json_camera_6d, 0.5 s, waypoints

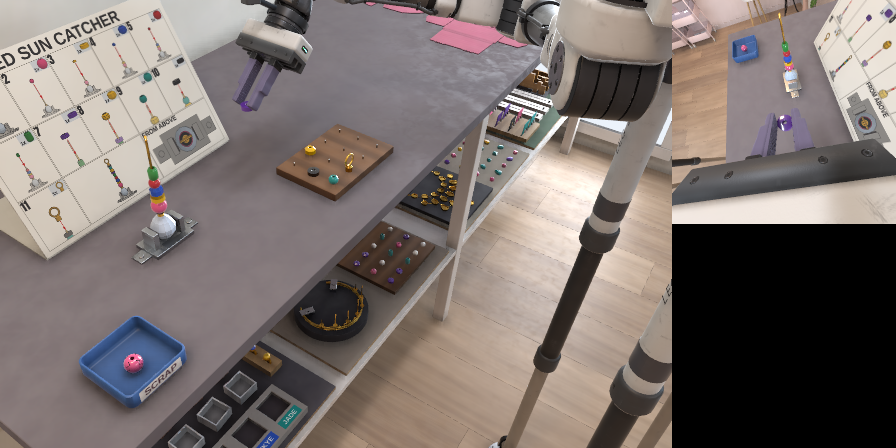R -142 -200 1017, -45 89 -3, -81 -39 44, 21. Camera 696, 3 -76 -65
{"arm": {"position": [-0.142, -0.200, 1.017], "rotation": [-0.380, -0.218, -0.899, -0.811, -0.390, 0.437], "gripper": 0.021}}

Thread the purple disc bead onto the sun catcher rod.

{"arm": {"position": [-0.214, -0.189, 0.923], "rotation": [-0.376, -0.220, -0.900, -0.811, -0.392, 0.435], "gripper": 0.000}}
